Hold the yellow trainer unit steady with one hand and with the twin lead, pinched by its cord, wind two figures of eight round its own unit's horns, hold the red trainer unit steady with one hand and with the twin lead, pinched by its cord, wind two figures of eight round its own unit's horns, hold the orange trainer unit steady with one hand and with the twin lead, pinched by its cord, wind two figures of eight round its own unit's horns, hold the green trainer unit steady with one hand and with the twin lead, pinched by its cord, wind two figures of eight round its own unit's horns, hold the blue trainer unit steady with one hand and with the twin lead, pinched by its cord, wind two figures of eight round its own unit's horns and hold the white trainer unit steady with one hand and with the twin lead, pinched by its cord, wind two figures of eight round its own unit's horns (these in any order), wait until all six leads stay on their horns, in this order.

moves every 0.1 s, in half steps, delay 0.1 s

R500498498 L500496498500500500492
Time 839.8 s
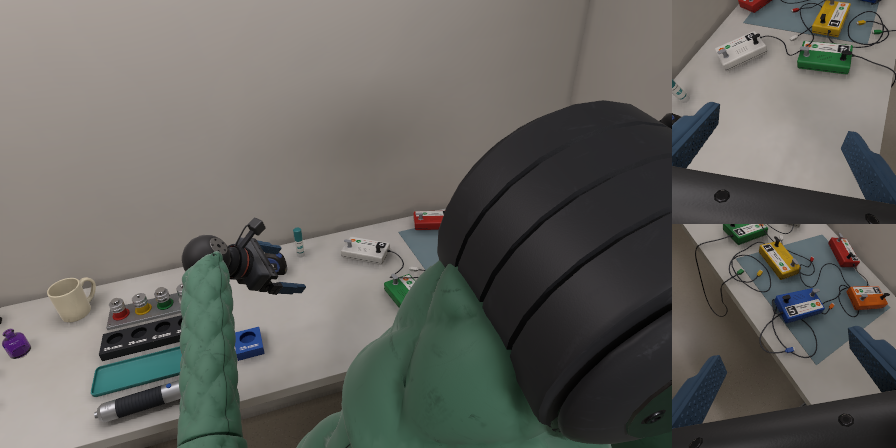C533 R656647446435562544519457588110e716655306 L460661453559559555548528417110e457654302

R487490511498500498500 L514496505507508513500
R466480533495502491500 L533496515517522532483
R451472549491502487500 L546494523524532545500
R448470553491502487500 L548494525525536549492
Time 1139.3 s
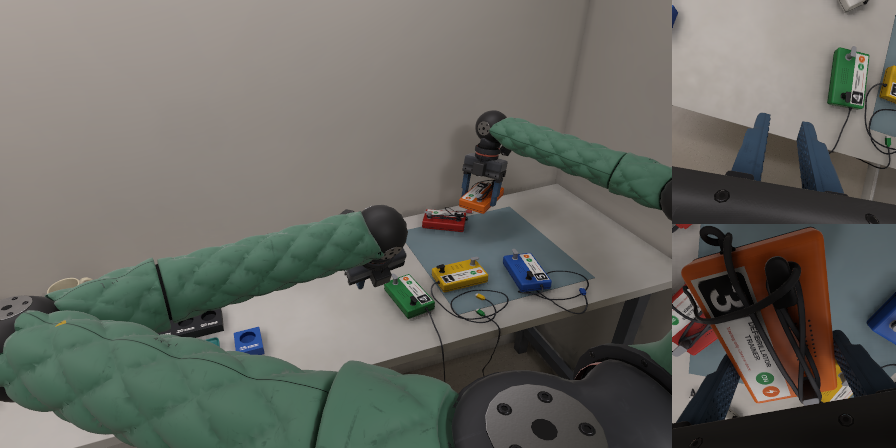C533 R590683548487598484578500437079e671633453 L503656433489587548593492535026e403596338

R584522545500462500500 L551504513502504500500
R578528542500464500500 L551504513502506498500
R557552528500472500500 L551504511e525504555
R533578507502484500500 L547504511500504498500
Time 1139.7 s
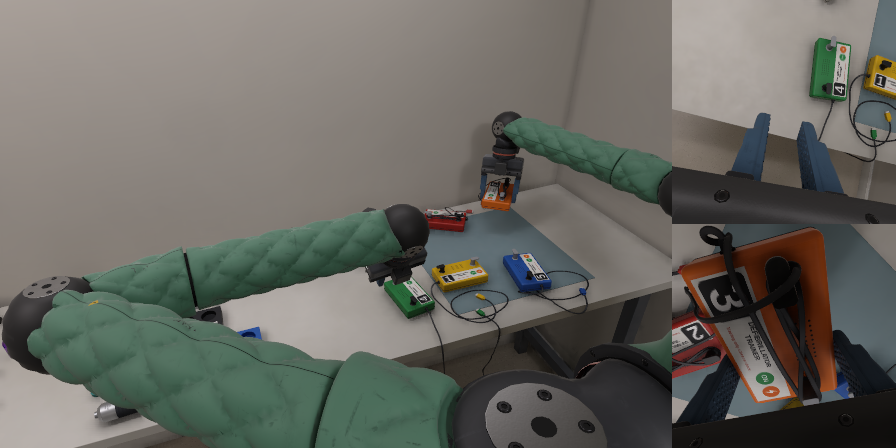C533 R605688557491598481590500457079e670630454 L512658436491587549594492532026e407597349

R525580492502492498500e466524499 L535502508
R531564487 L524502504
R534538485 L512498499500502500500
R536528484
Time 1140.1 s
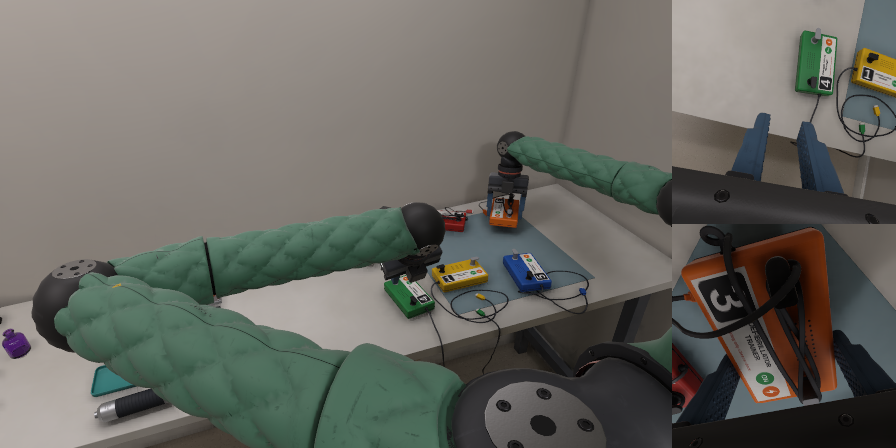C533 R612705557494598481594499465079e670634452 L520659438493587549595491530026e411598357

R527518487500498502500 L502496496
R519518490 L500498498
R509510495500500500500
hold
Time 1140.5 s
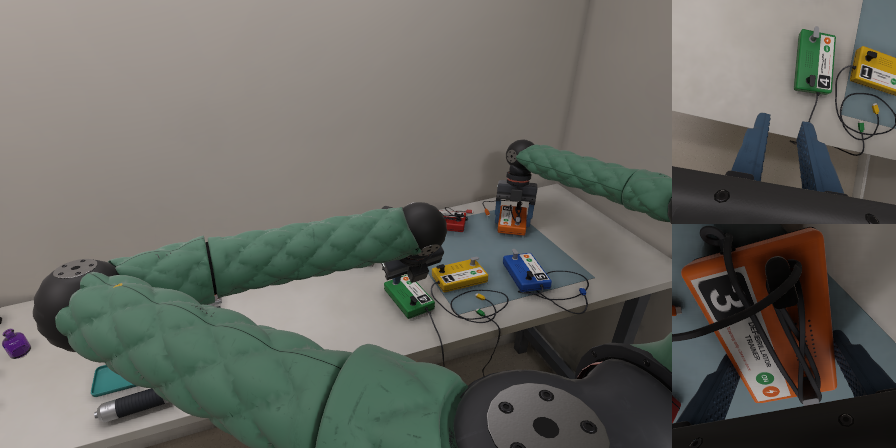C533 R617710555493598480594500466079e674638450 L521659438493587549595491529026e411598357

hold
hold
hold
hold
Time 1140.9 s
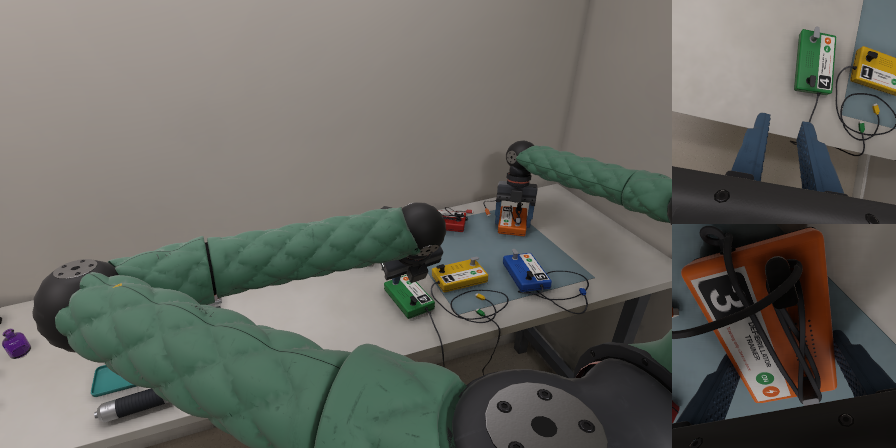C533 R618710555493598480594500465079e675638450 L521659438493587549595491529026e411598357

hold
L500496496
hold
hold
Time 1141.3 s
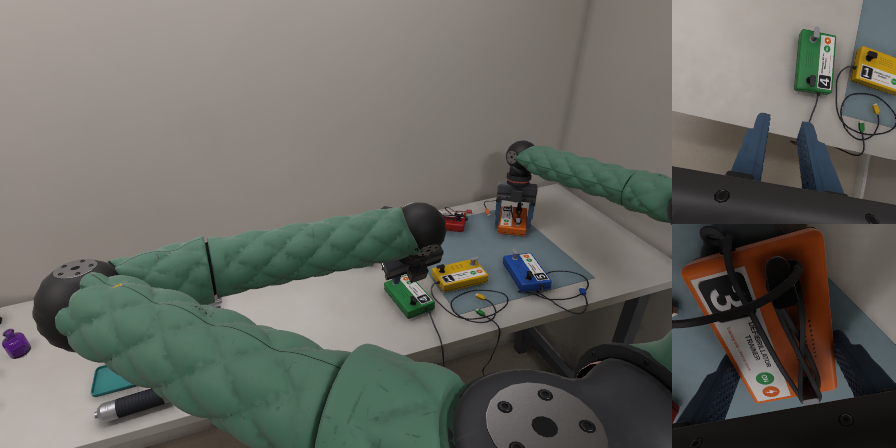C533 R618710555493598480594500465079e675638450 L521659438493587549595491529026e411598357

hold
hold
L500498498
hold
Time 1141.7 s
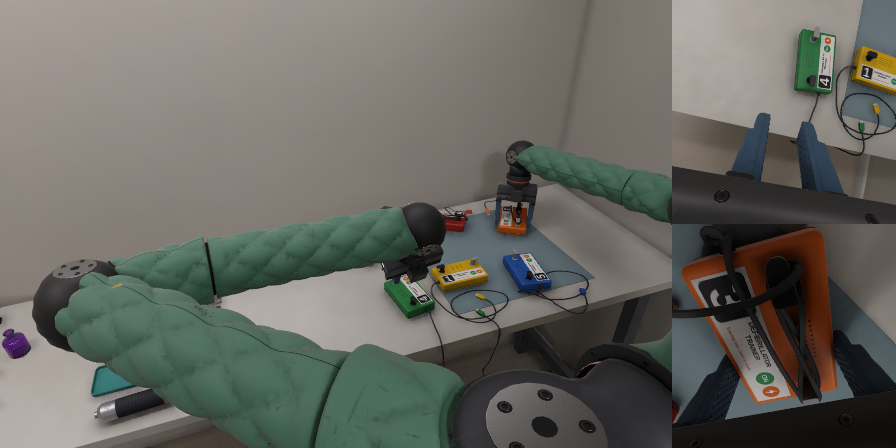C533 R618710555493598480594500465079e674638450 L521659438493587549595491529026e411598357

hold
hold
hold
hold
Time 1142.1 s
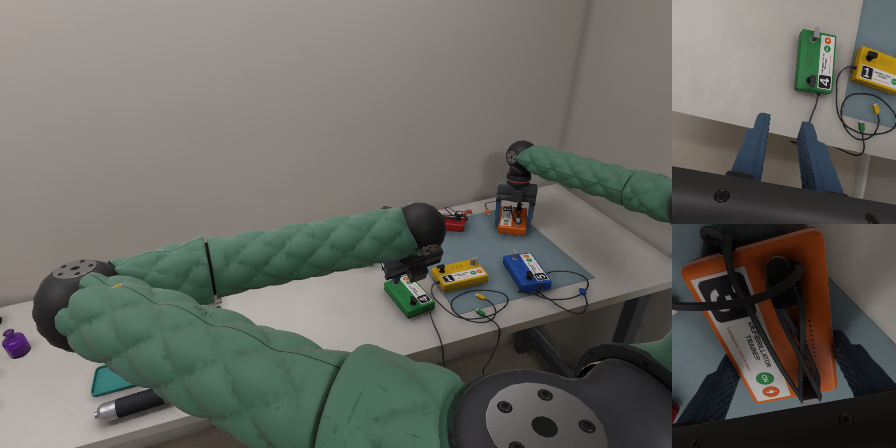C533 R618710555493598480594500465079e675638450 L521659438493587549595491529026e411598357

hold
hold
hold
hold
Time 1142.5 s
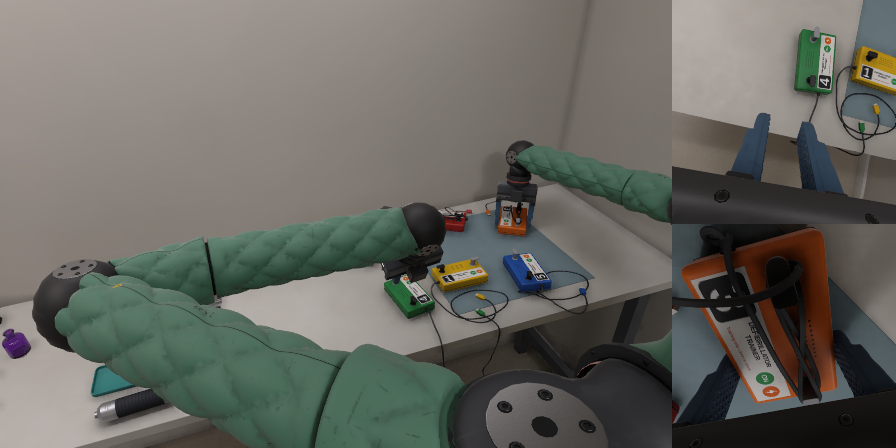C533 R618710555493598480594500465079e675638450 L521659438493587549595491529026e411598357

hold
hold
hold
hold
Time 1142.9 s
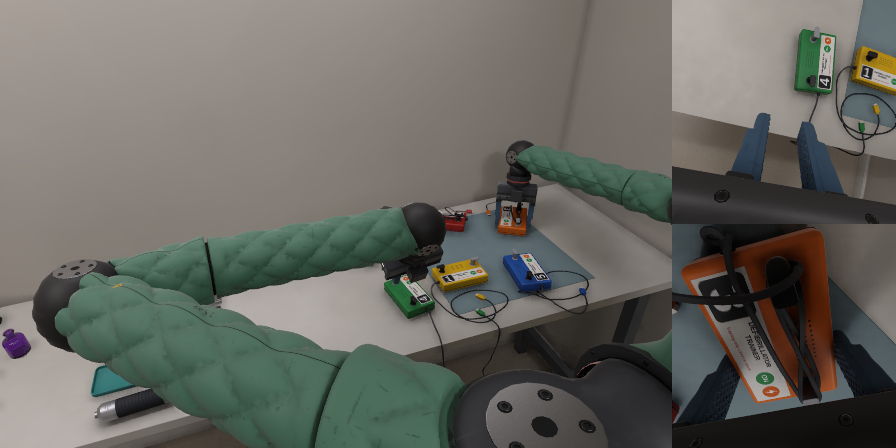C533 R618710555493598480594500465079e675638450 L521659438493587549595491529026e411598357

hold
hold
hold
hold
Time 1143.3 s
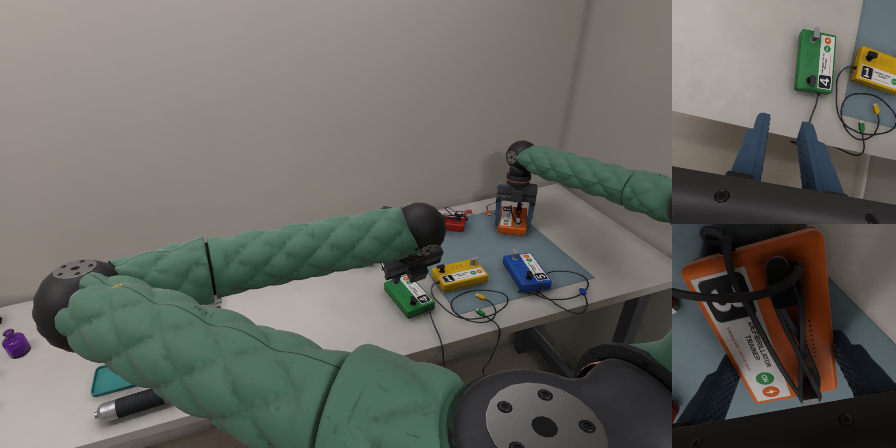C533 R618710555493598480594500465079e675638450 L521659438493587549595491529026e411598357

hold
hold
hold
hold
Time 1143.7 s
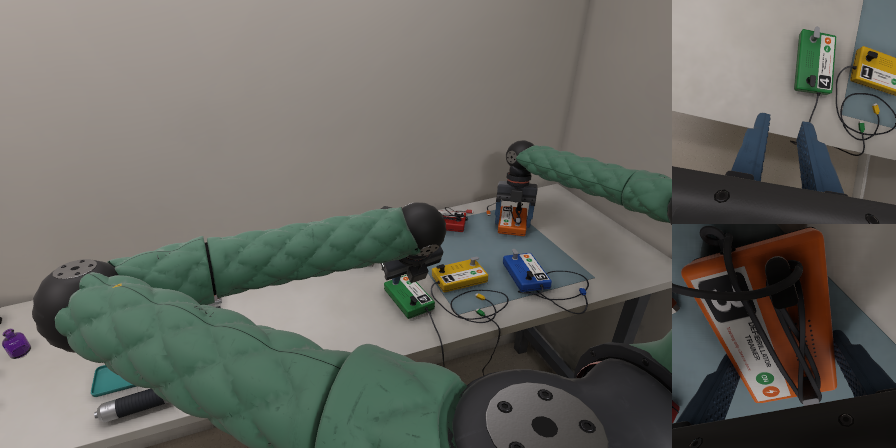C533 R618710555493598480594500465079e675638450 L521659438493587549595491529026e411598357

hold
R500494496500500500522
R500496496
hold
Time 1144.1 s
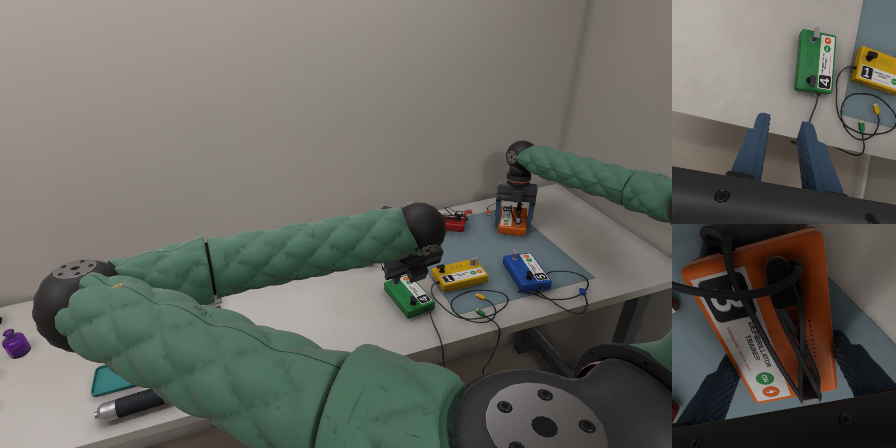C533 R618710555493598480594500465090e675638450 L521659438493587549595491529026e411598357

hold
hold
R498468498
R498424496500502500500 L502498498
R495398491500510496500 L508500499
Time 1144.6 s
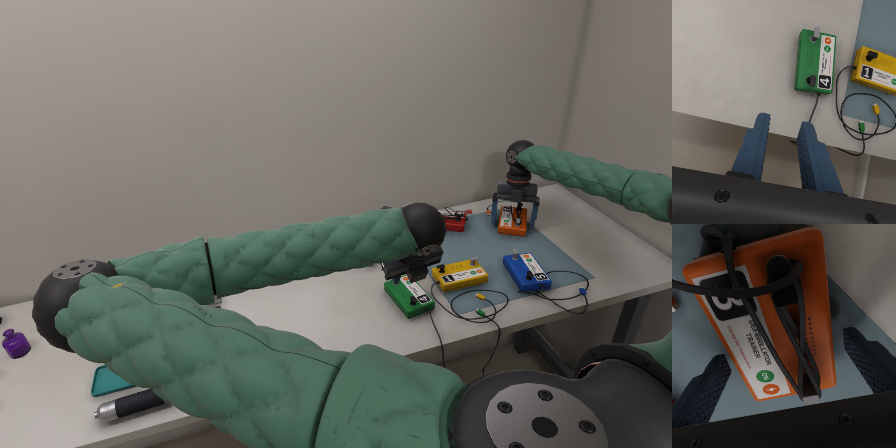C533 R618709555493598480594500465101e675638450 L521659438493587549595491529026e411598357

R488406483499522492500e493466513 L516502500502502500500
R480430478497530490500e485472513 L524504502502504502500
R476450477497534488500e477484510 L528506505500504502500
R476468475497536488500 L528508505500504502500
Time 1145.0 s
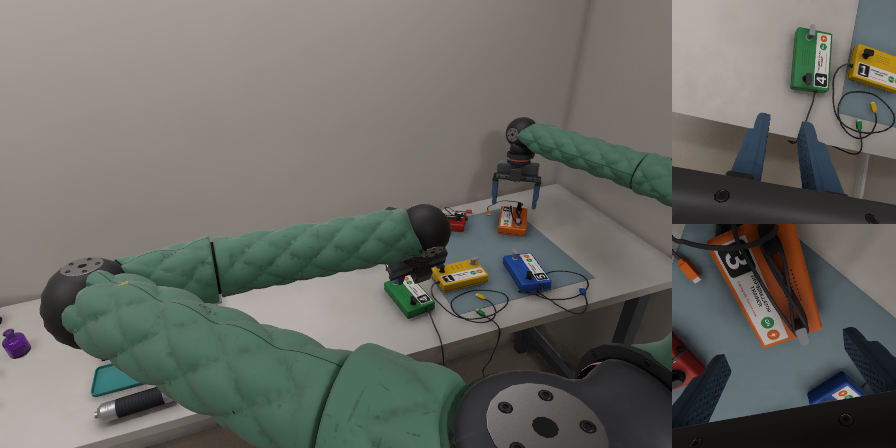C533 R616692553495598481590496456101e680631451 L523660438493587550595491529026e413598360

R476470475497536488500 L528508505500504502500
R476470475499536488500 L528506505500504502500
R477468473499536486500 L528506503500504502500
R477468473499536486500 L528506503502504502500
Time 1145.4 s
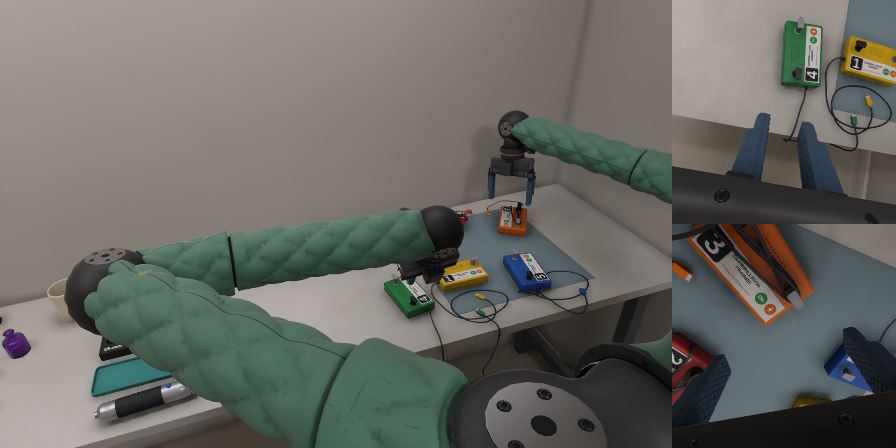C533 R611685549499598480574488434101e680630451 L529662439493587550596493526026e417600366

R477468473499536488500 L528506503502504502500
R475470473501536488500 L528506505500504502500
R477470473501536486500 L528506505500504502500
R474470475501536486500 L528506505502504502500
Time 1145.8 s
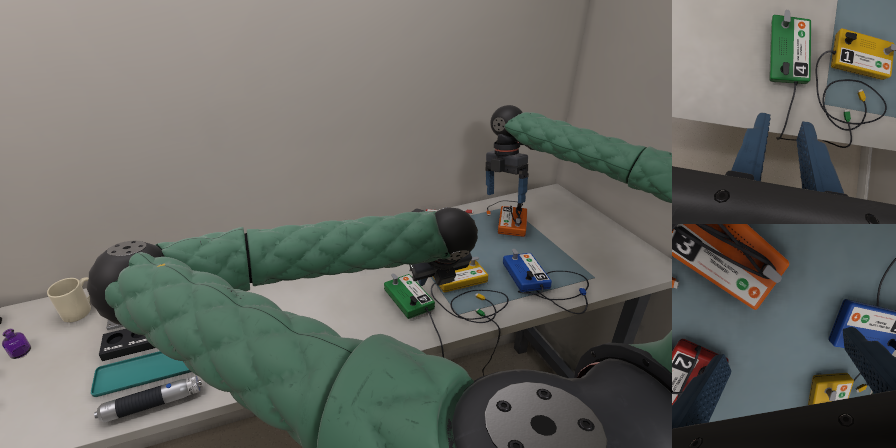C533 R605678543503598480549481415101e680630452 L535664441493586550597494523026e421601372

R474468475501536486500e471484511 L528506503502504502500
R473468473501534488500e476470514 L526506503500504502500
R475466473501536488500e478460516 L528506505500504502500
R475468473503536486500e478456516 L528506505500504502500
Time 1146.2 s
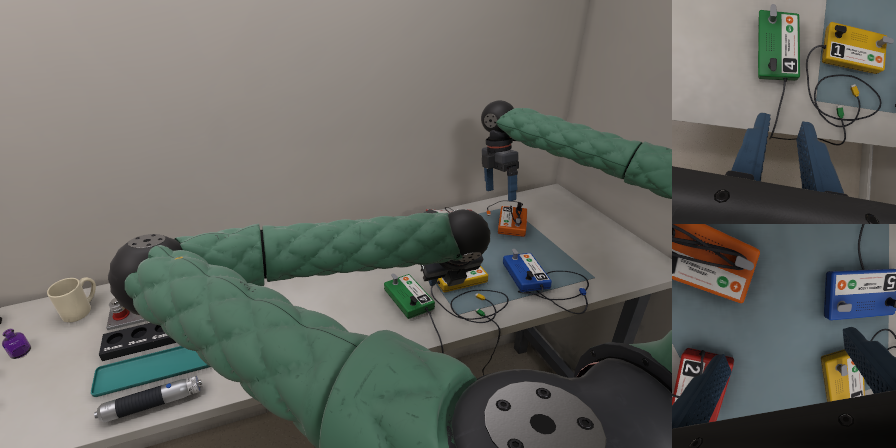C533 R600673539507598480527479406101e679627453 L540666442493586551598496520026e426602378

R475468473503536486500e478450516 L528506503500504502500
R476468475503534488500e476458514 L526506503500504502500
R474468475503536488500e474456513 L526506503502504502500
R473470473503536486500e469464513 L528508505502504502500
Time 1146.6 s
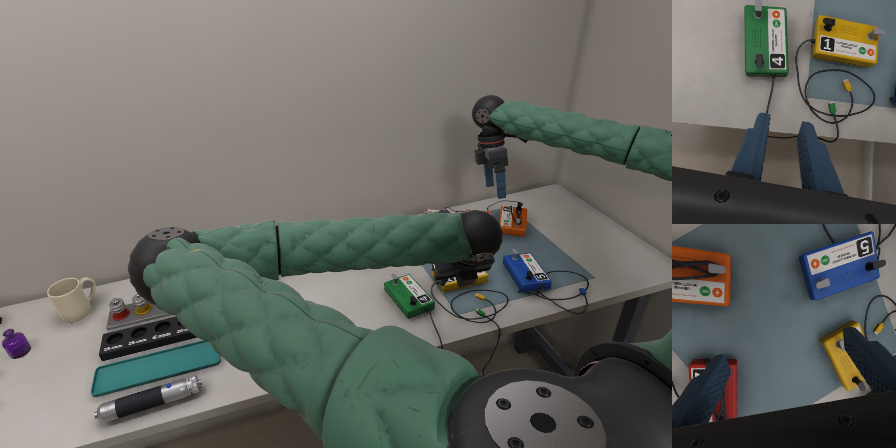C533 R594667533512597479497480402101e679617455 L547668443494586550599497517026e430603383

R474472475505536486500e469470511 L528510505500502502500
R472478475507536489500e471468511 L528514505500502502500
R474484479509536489500e471474509 L530518503500502502500
R476490481511534489500e473490505 L532522503
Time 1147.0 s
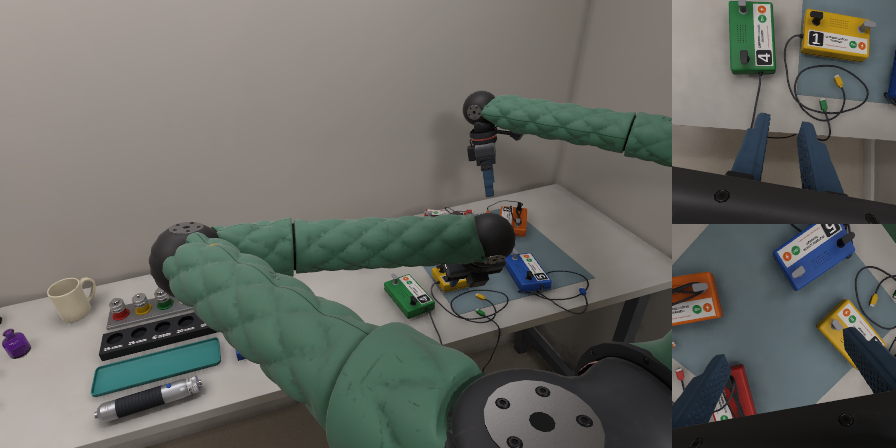C533 R589662529515597480469485406101e678608457 L553670445493586551599499515026e436605389

R476498483513534491500 L532524505
R475504485515534493500 L532528505
R475504485515534493500 L530528505
R475502485515534493500 L532530503
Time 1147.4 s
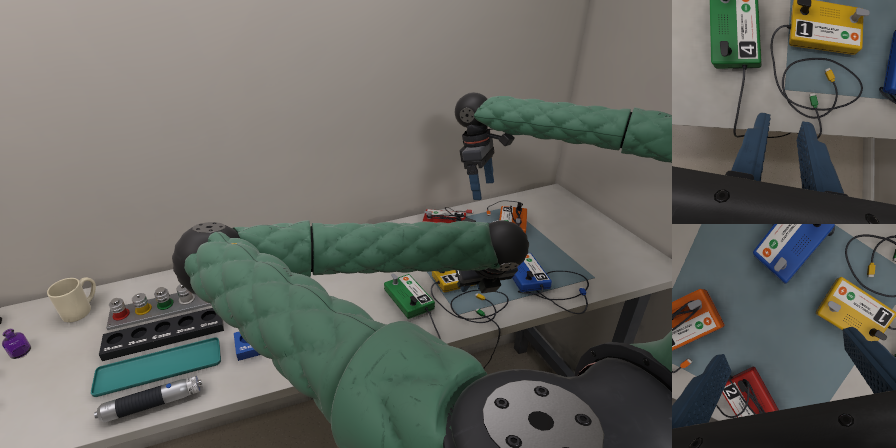C533 R585661526517597483448495415101e676607457 L559675446493586551599500514026e442609394

R475502485515534493500 L530530503500500500500
R475504485515534493500 L532530503
R475504485515536495500e471506505 L532532505
R475504487517534496500 L530530505500502500500
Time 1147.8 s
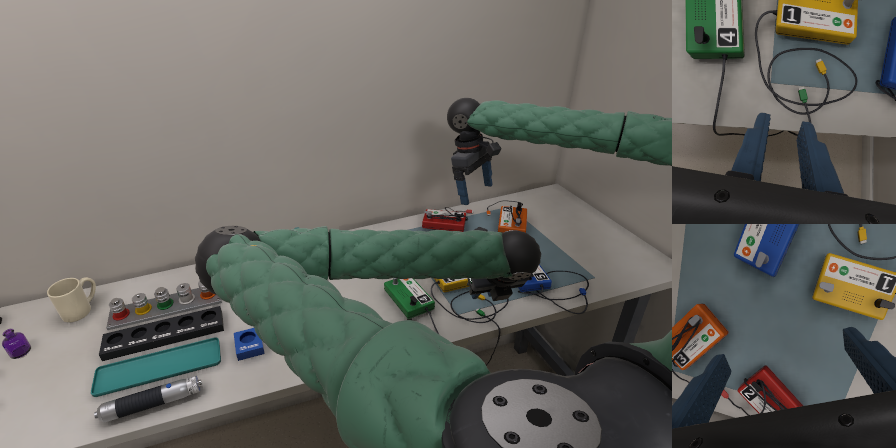C533 R579663523519598490426508433101e674608457 L566683448493586550599500514026e448614398

R475502487517536496500 L530528505
R475504487515534495500 L530528505498500500500
R475504487516534498500 L532530503
R473504485516534498500 L530530505
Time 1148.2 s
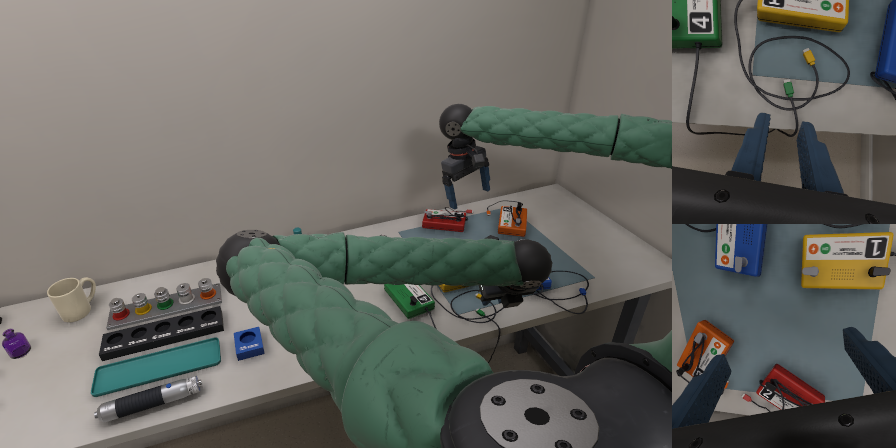C533 R574665521521598496412517456101e672608458 L573690449493586550599500514026e455619402

R475504487516534498500 L532530503
R481502490512524499500 L522520502
R491500493506512501500 L510508499
hold
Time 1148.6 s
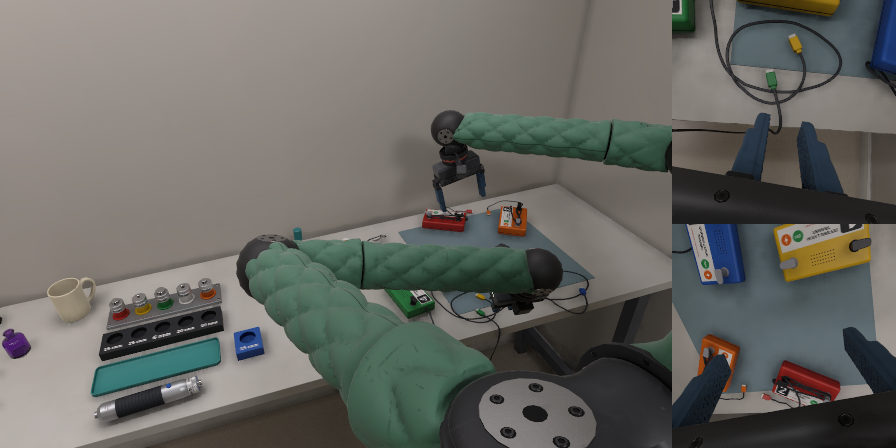C533 R569666520522598502405522479101e670610458 L579696450493587549599500514026e461624405

L498496498
hold
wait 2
R496498498
L498498500
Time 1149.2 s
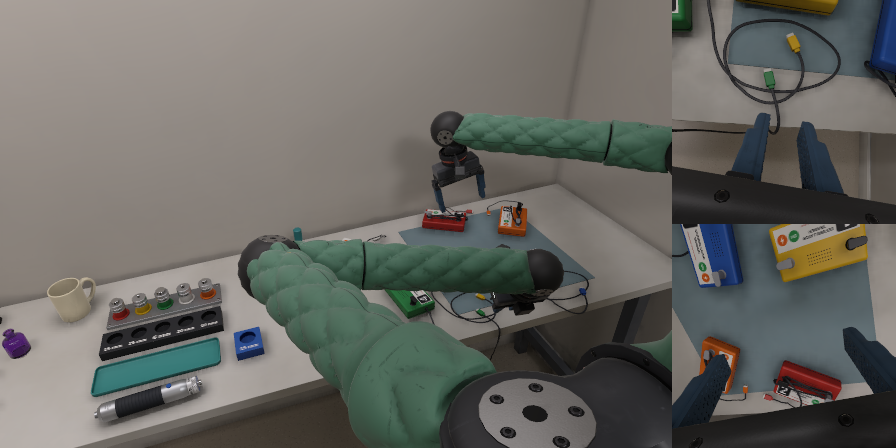C533 R569666519521598502404521480101e670610458 L579696450493587549599500514026e462624405

R496496496
L498496498
L498496496
L498502500
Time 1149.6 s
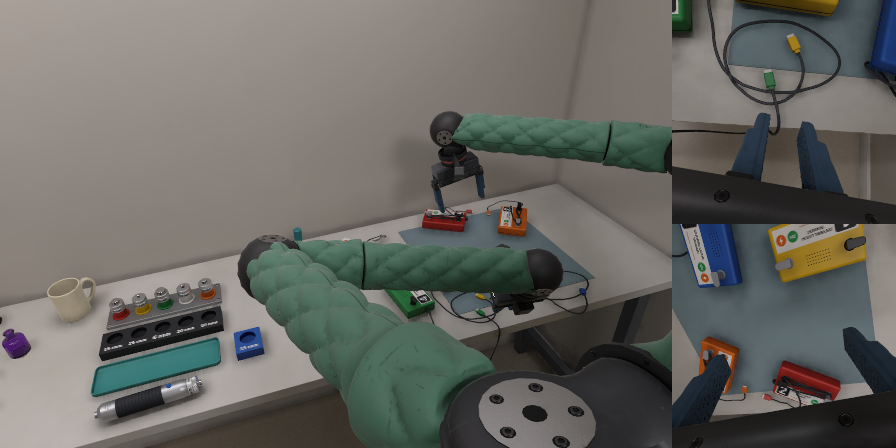C533 R569666519521598502404521480101e669610458 L579696451493587549599500514026e461624405

L495530514500494500500
R498498498 L491558525500490500500
L492564521500492500500
L495554512500496500500
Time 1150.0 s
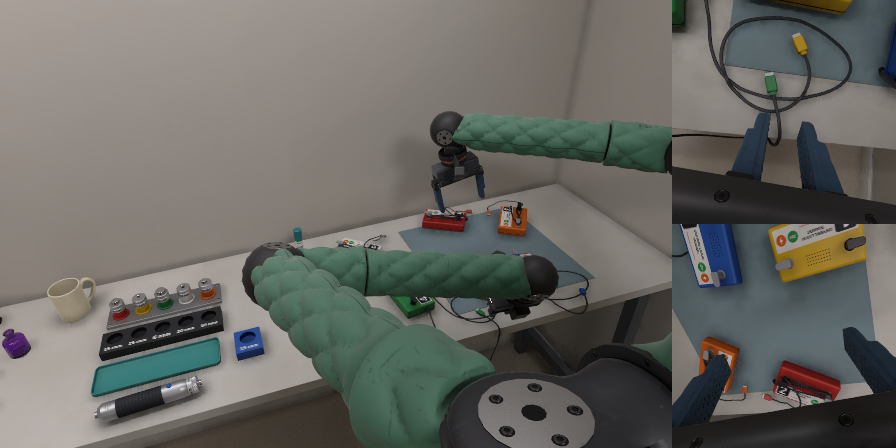C533 R569666519521598502404521480101e669610458 L578705454491587549598500518026e463627405

L498538504e510518499
L500526498
L500510498
hold
